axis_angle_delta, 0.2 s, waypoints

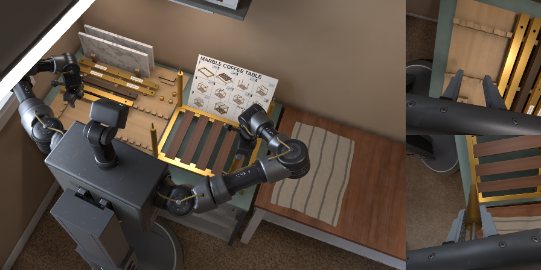R 441 -338 352, -9 6 -99, 98 20 -7, 25. L 413 500 189, -2 17 -99, 100 10 0, 38. Base. Camera -343 -457 1849, 46 17 -87, 44 -90 5

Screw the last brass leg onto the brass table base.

right position: -0.6 -5.2 0.4; rotation: -0.18 -0.33 0.93 11.3; gripper: 0.0
left position: 0.0 0.0 0.1
base: 0.0 0.0 0.0
